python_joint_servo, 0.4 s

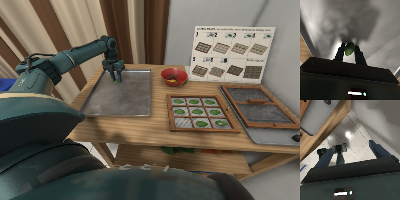R joints -27 125 24 106 118 -75 27, 418 -360 130, 0 0 -100, 0 -100 0, 110. L joints 73 67 -69 70 82 -92 19, 485 520 16, 0 0 -100, 30 -95 0, 30. Torso joints 273. Base. Head 32 44. Camera 99 43 405, 61 38 -69, 53 -85 0
right.servo_j([-0.471, 2.183, 0.416, 1.843, 2.067, -1.314, 0.478])
right.gripper.move(0.110)
left.servo_j([1.271, 1.169, -1.207, 1.217, 1.432, -1.609, 0.331])
left.gripper.move(0.030)
torso.move(0.273)
base.move(0.000, 0.000, 0.000)
head.move(0.558, 0.769)

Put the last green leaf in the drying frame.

left.servo_j([1.279, 1.171, -1.203, 1.219, 1.432, -1.622, 0.331])
left.gripper.move(0.026)
head.move(0.555, 0.769)
